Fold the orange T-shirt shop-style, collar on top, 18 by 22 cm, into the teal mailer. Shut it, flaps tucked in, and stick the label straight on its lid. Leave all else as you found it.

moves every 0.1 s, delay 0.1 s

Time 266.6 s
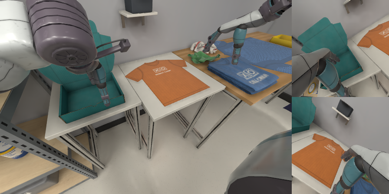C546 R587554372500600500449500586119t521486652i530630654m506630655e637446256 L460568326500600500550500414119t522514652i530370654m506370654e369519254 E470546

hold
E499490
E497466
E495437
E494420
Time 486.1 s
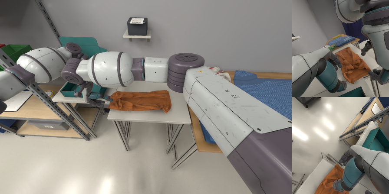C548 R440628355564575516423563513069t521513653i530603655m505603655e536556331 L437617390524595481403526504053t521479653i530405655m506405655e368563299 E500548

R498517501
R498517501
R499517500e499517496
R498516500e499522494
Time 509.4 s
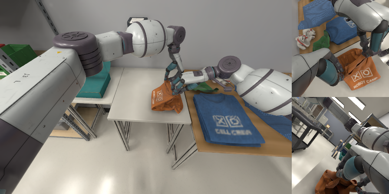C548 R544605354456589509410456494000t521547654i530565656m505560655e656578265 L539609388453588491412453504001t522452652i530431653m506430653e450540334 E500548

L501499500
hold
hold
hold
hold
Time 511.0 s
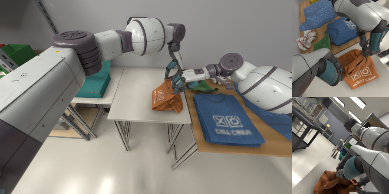C548 R544602355457590510410458495000t521547654i530565656m505560655e656576265 L539607388454588490411454505001t522452652i530431653m506430653e450540334 E500548

R503492500 L503493500
R503494500 L504495500
R504499499 L504498500
R506501500 L505501501501500500500
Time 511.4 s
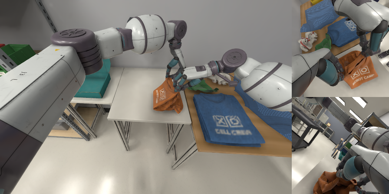C548 R546599355459591510409459495000t521547654i530565656m505560655e657574266 L540604388454588490411455505001t522452652i530431653m506430653e451539334 E500548

R507504500 L506503501e506497500
R508506500 L508505500501500501500
R510508500 L508506500501500502500
R511510500 L509509500
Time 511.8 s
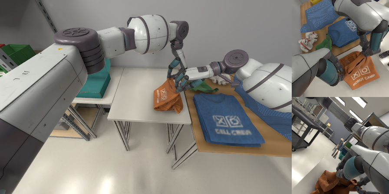C549 R548601355459591510409459495000t521547654i530565656m505560655e658574264 L543605389454588491411454504001t522452652i530431653m506430653e453538334 E500548

R511510500 L510509500500500502500
R511511500 L509509500501500502500
R510510500 L509509500501501502500
R509510499 L508508500501501502500
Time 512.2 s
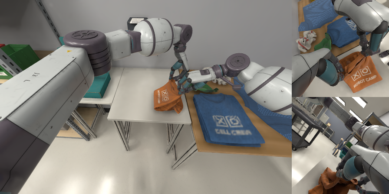C549 R553605355459591510409459495000t521547654i530565656m505560655e658575261 L546608388451587491413452504001t522452652i530431653m506430653e459540334 E500548

R508510499 L508509500
R508511500 L507509501501500501500
R508511500 L507510501501500502500
R508512500e502498496 L507510500
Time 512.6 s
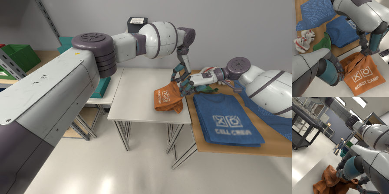C548 R556609354459591510409459495000t521547654i530565656m505560655e659576259 L550612389450586493414450504001t522452652i530431653m506430653e464541334 E500548

R508512500 L508511499501500502500
R508512500 L507510500
R507514499 L506511500501500502500e513512499
R507513500 L506511501e511514498
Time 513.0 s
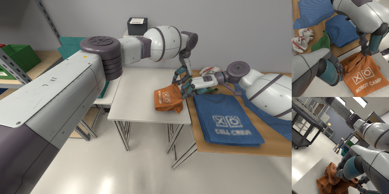C548 R559614355459591510409459495000t521547654i530565656m505560655e660576258 L553617389447585493415447503001t522452652i530431653m506430653e469544333 E500548

R506513500 L507512500500501502500t500491497i500506498m500503499
R506512500 L505510501t500492498i500505499
R505512499500500499500 L505510500501500502500m500502500
R505512500 L505510500i499506498
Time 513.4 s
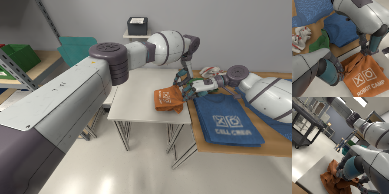C549 R562619354459591510409459495000t521547654i530565656m505560655e660577256 L555621389445583494416445504001t522452652i530431653m506431653e474548331 E500548

R504512500 L504510500500500501500t500491497m500503499
R504512500 L503510500500501501500i500507498
R503512500500500499500 L504510500500501502500
R503512500500500498500 L504509501
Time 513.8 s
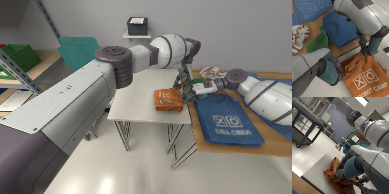C548 R564624354459591510409460495000t521547654i530565656m505560655e659579256 L557625389444582494417444504000t522452652i530431654m506431654e477550330 E500548

R502512500500501498500 L504509501500500502500
R502510500500501498500 L503508500t500490497
R501508500e500498502 L503507499
R501505500500500499500 L501504501m500503499
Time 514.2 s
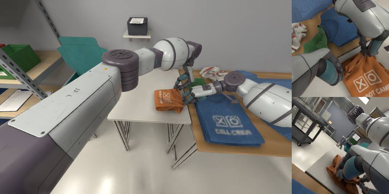C548 R565629354462592510408462496000t521547654i530565656m505560655e659580255 L558629389442581494419442504000t522452652i530432654m506431653e482552329 E500548

L500502501
hold
hold
hold
R501501500 L501501500500500501500
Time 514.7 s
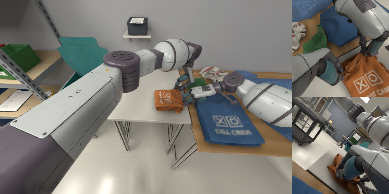C548 R565630354463592510407463496000t521547654i530565656m505560655e659579256 L558630389442581494419442504000t522452653i530432654m506431654e483553329 E500548

R501502500 L503502500500500502500
R502503500 L505502500500500503500
R503503500 L505502500500500503500i499507498m500503499
Rt502524490i499484493m501496496 L504501500t500493498i499505499m500502500
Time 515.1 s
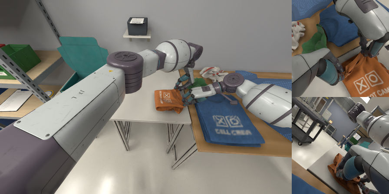C548 R566631354463592510407463496000t521547654i530565656m505560655e659579256 L559630389440580494420440504000t522452653i530432654m506431654e486553327 E500548

R502500500t501514496i499491497m501500499 L503500499t499499500i499500500m500499501
Rt500502499i499502499m501506500 L502498500t499505500i500495500m500495500
R502499500t500503499i499499498m500504500 L501498500t499503500i500497500m500497500
R502499499t500500499i499506500m500507500 L502498499t499506500i501494500m500495500
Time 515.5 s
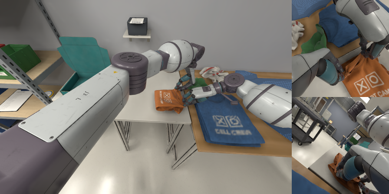C548 R566631354463592510407463496000t521548654i530566656m506563654e659579255 L561630389439579494421439504003t522454653i529430654m506430654e489553326 E500548

R503498500500500499500t501504499i500503499m500502500 L502498499500500499500t500503500i500497500m500498500
R502498500t501500499i500503497m500503500 L503497499t500505500i500495500m500495500
R502498500i500500498 L502497499t500502500i500498500m500498500
R502498500500500499500t500494500i500503499m500505500 L502497498t500504500i500496500m500495500
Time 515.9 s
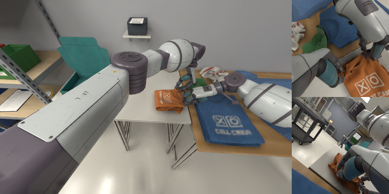C548 R567631354463592510407464496000t521549653i530570655m506568654e660579255 L561629389439579494421439504013t521459653i530425654m506425654e489553326 E500548

R503497500t500496500i500502500m500503500 L503497499500500499500t500502500i500498500m500498500
R503496500500500499500t500494500i500504501m500505500 L504497499t500505500i500495500m500495500
R503496500t500497500i500502501m500503500 L504497499500500499500t500502500i500498500m500498500
R503494500500500499500t500495500i500505501m500505500 L505495498500500498500t500505500i500495500m500495500
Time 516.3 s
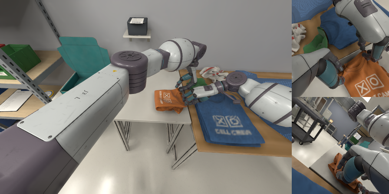C548 R569630354464593510407465496008t521544653i530573654m506572654e660578255 L563628388440580494420440504021t521463653i530421654m506421654e489552327 E500548

R503493500500500498500t500498500i500502500m500502500 L506495499501500497500t500502500i500498500m500498500
R503491500t500495500i500504500m500505500 L506494499501500497500t500505500i500496500m500496500
R502491500500500498500t500498500i500501500m500502500 L505494499501500498500t501502500i500498500m500498500
R502491500500501498500t500495500i500504500m500505500 L504493498501500497500t501504500i500497500m500497500
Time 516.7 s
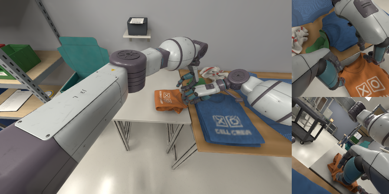C548 R570627354466594510406467496017t521539653i530577654m506577654e661576255 L565626388443582495418443503029t521467653i530417654m506417654e488551327 E500548

R501490500500501497500t500498500i500502500m500502500 L502493498501500497500
R500489500500500497500t500495500i500505500m500504500 L499491499501499496500t500503500i500498500m500498500e485493506
R498487500500500497500t500498500i500502500m500501500 L497489499501499495500i500498500m500498500e481492508
R496487499500500497500t500495500i500505500m500504500 L493485499501500495500t500502500i500498500m500498500
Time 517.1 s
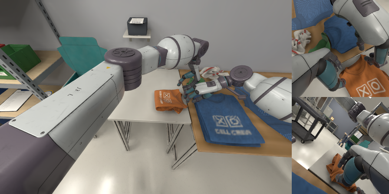C548 R570623354470595511405470496025t521535653i530581654m506581654e662574255 L566623387446584496416446502036t522470653i530414654m506414654e484550329 E500548

R494486498501500497500t501498500i500502500m500502500 L491484498500500494500t500502500i500498500m500498500
R492485498501500497500t501495500i500505500m500505500 L489482499501500493500i500498500
R491485498501501496500t500498500i500501500m500502500 L487483499501499493500t500502500i500498500m500498500
R490486498501501496500t500496500i500504500m500505500 L486483499501500493500
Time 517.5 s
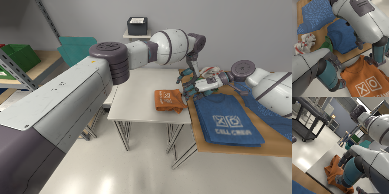C548 R569617354474596511403474496033t521531653i530585654m506585654e662571256 L563617387453588497412453501040t521472653i530411654m506411654e472547332 E500548

R490487499501500496500t500498500i500502500m500502500e500492506 L486485499501500493500t500502500i500498500m500498500
R490490499501500496500t500495500i500505500m500504500 L486489499501500493500
R490492499501501496500t500498500i500502500m500501500 L486492499501500493500t500502500i500498500m500498500
R490496498501501496500t500497500i500503500m500503500 L485496500501500492500e467502501
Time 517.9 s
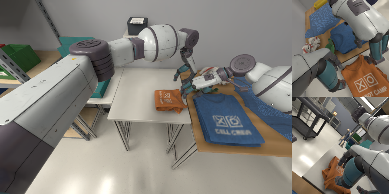C548 R565612354480597513402481497041t521527653i530589654m506589654e662569258 L558611386462593500407462500044t521474653i530409654m506409654e458546334 E500548

R489497499501500495500 L484498499502500492500t500502500i500499500
R488497499501500495500t500497500i500502500m500503500 L482498499502500492500m500499500
R486497499502501495500 L480499498502500492500t500502500i500499500m500499500
R485498499502501495500i500502500 L478499499502500491500
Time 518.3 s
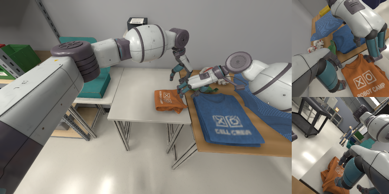C548 R561611353487598515401487497047t521525653i530592655m506592654e661568261 L552609386473596502404473499047t521476653i530408654m506408654e443547334 E500548

R483498498501501495500t500498500m500501500 L477500498503501491500i500498500m500499500
R483498499501501495500m500501500 L476499499503501490500m500499500
R483498499501501494500i500501500m500502500 L475499499503501490500t500502500m500498500e458511490
R483498499501501494500m500501500 L475500499503501491500
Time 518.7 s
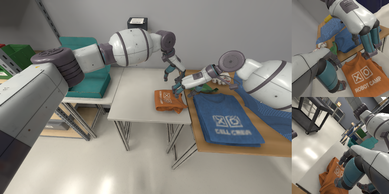C548 R555610353494598517400495499051t521522653i530594655m506594654e658569266 L543609385485599507401485499050t521477653i530406654m506406654e427552331 E500548

R483499498501501494500t500498500i500502500m500501500 L475500499503501491500i500499500
R483499499502501495500m500501500 L476501498502501491500m500499500
R483499499501501495500 L476500499502501491500t501502500i500498500m500499500
R484499499501501495500m500501500 L478500499502501491500
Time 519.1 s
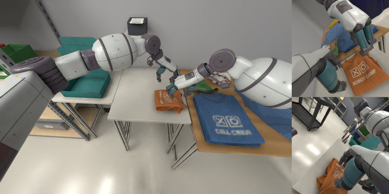C548 R548609352503598519400503500054t521521653i530595655m506595654e655570272 L534609385499599511400499500053t521479653i530405654m506405654e411557326 E500548

R485499499501501495500t501499500i500501500m500502500 L479500499503501492500m500499500
R487499499501500496500m500501500e492498513 L481501499502501493500e475508487
R488499499501500497500t500498500i500502500m500501500 L483500499502500494500t500501500i500499500m500498500
R490499499501501497500m500501500 L486500499502500495500
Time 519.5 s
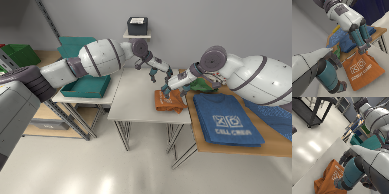C548 R542609352510597520400510501056t521520653i530596655m506597654e651570278 L526608385510598515401510502056t522480653i530404654m506404654e399563320 E500548

R492500499 L489500499502500496500t500502500i500498500
R494500499500500498500m500501500 L493500500501501497500
R497500500 L495501500500501498500
hold
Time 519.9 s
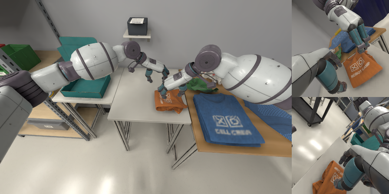C548 R539609352513597521401513502059t521519653i530597655m505598654e648571282 L521608385516597518401516502059t521482653i530402654m506402654e393565317 E500548

L499500500
R500500500
hold
Rt500502500i500498500m500498500
R501501499t500503500m500499500 L500501500
R503502498t501508500i500495500m500498500 L499502500500500499500
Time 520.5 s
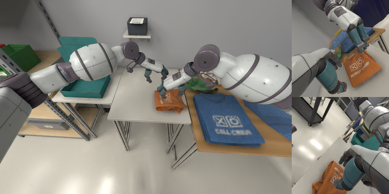C548 R538609352514597521401514502058t521519653i530597655m505598654e648571282 L520608385517597517402517503059t521482653i530402654m506402654e392566316 E500548

R506504495499500501500t500502500i500498500m500498500 L499503500
R508506493498500501500t500503500i500496500m500495500 L498503499500500498500
R511508492497500501500t499503500i500496500m500495500 L497505499500500497500
R512509491497500501500i500495500m500495500 L496507499499500497500t500499500i500501500
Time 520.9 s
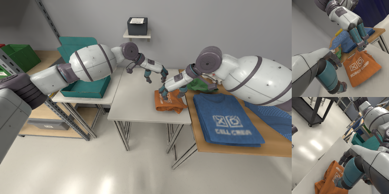C548 R540610350513597519401513502050t522523653i530593655m506594654e650571280 L520609384519597517402519503059t521482653i530402654m506402654e392567315 E500548

R513510489497500502500t500503500i500495500m500495500 L495508499499501497500
R514511488496500502500t500503500i500495500m500495500 L495507499500501496500
R515513487496499502500t500503500i500495500m500495500 L494508499500501496500
R515513488496499502500t500503500i500495500m500495500 L495508499500501496500
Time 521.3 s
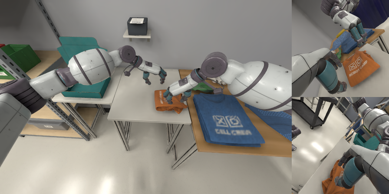C549 R545614345511598515401511501040t521527653i530587655m506588654e654571273 L518612384524596516403524504058t521481653i530403654m506402654e390571313 E500548

R515514488496500502500t500503500i500496500m500495500 L495508499500501496500m500501500
R514513489497500501500t500505500i500495500m500495500 L495509498499500496500
R512513489497500501500t500504500i500496500m500495500 L495508499499500496500
R511513491t500505500i500495500m500495500 L495509499500501496500
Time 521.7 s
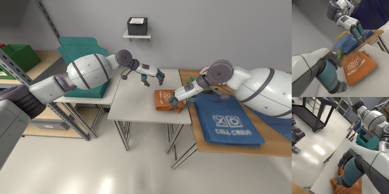C549 R551620340508599510400508500030t521531653i530581655m506581654e658570266 L516615383530594516404529504058t521481653i530403654m506403654e388576310 E500548

R509513493498500501500t500504500i500496500m500495500 L495508499500501496500i500501500
R507512494t500504500i500496500m500496500 L495507499500500496500
R504512495t500504500 L497505499500500497500
R502513496t500504500i500498500m500498500 L497505499500501498500t500499500m500501500
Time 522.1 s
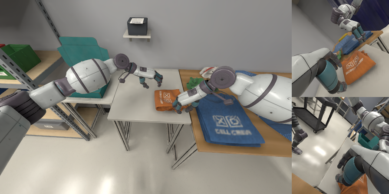C548 R555625337507599508400507500019t522536653i530576655m506575654e660570261 L515618383535592515406535505057t521481653i530403654m506403654e386580307 E500548

R502513497t500504500 L499503500t500497500i500502500
R502513497t500504500i500498500 L499502501500500499500t500499500i500501500
R502514497t500503499i500497499m500498499e501500497 L500501500
R502515498t500507498i500494498m500496499e501500498 Li500499500
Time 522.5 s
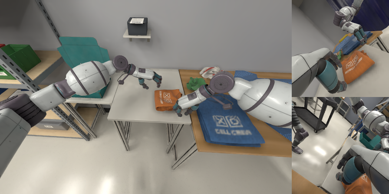C549 R556630335507599507400507500012t522541653i530574655m506574654e661571259 L514620383537592515407537506055t522480653i530405654m506404654e386582305 E500548

R502514498t499502500i500499500m500499500 Le499497501
R502513498t500501500i499500500
R502511499t501506498i500496499m500499499
R501509499t500500501i500500501m500499501
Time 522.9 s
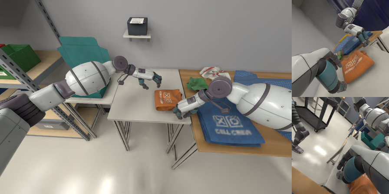C548 R557636334507599507400507500006t521545652i530571654m506572654e661571258 L514620383537592515407537505056t522480653i530404654m506404654e385582305 E500548

R500507499t500498501i500502501m500500501
R500504499t500503499i500498499m500498499
R500502500t500500501i500501500m500499500
R500500502t500503499i500497499m500498499
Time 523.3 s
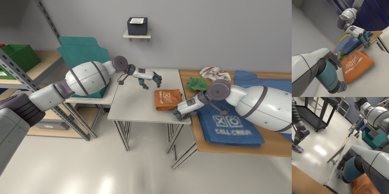C548 R557639334507599507400507500003t522546652i530570654m506571654e661572258 L514620383537592515407537505056t522480653i530404654m506404654e385582305 E500548

R500500504t500506498i500495499m500497499
R500500505t500499500i500501500m500501500
R500500506t499496502i500503501m500502501
R500500507
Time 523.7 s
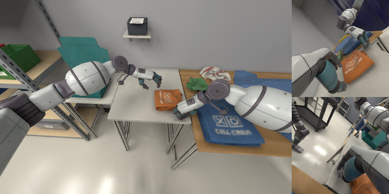C548 R557639335507599507400507500000t522550651i530567653m506568653e660573259 L514620383537592515407537505056t522480653i530404654m506404654e385582305 E500548

R500500508t500498501
R500500509
R500500509
R500500508
